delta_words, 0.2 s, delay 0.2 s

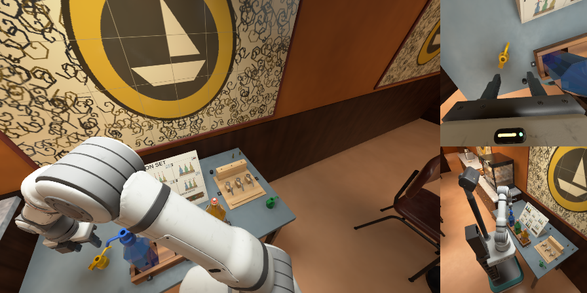R -461 633 206, 0 100 1, 98 0 20, 54. Base. Camera 1578, 0 65 76, 100 0 0

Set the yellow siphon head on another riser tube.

R left 33 down 80 near 1 cw 24 tipleft 1 B500500500
